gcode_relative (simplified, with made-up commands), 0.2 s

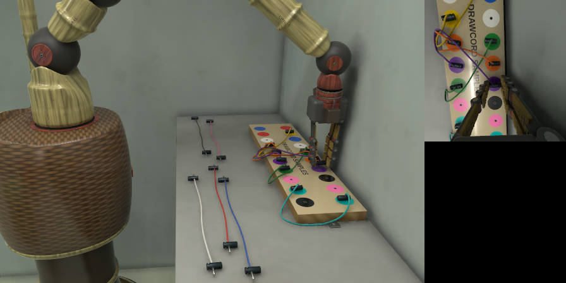R 674 -322 57, 7 9 -99, 96 -29 4, 29. Base. Camera 56 -1056 475, 35 86 -37, 93 -37 0

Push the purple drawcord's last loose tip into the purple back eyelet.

G91 G1 X-0.2 Y0.6 Z-2.6 A-3.6 B0.8 C-0.3 S19.0
